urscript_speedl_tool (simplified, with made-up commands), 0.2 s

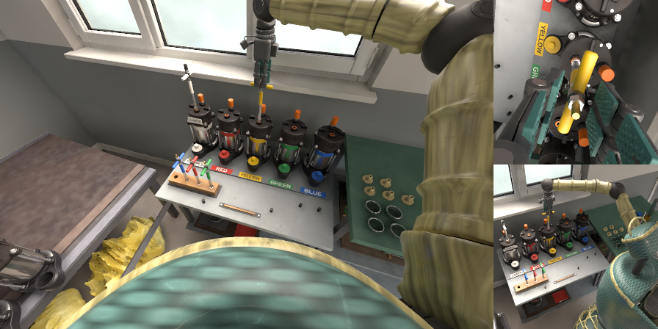R 62 333 724, 0 100 0, 33 0 94, 36. Base. Camera 821, 0 77 64, 100 0 0

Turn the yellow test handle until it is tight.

speedl(in_tool([0.000, 0.000, 0.064, 0.00, 0.01, 0.10]), a=5)
rq_move(171)
set_base([0.000, 0.000, 0.00])
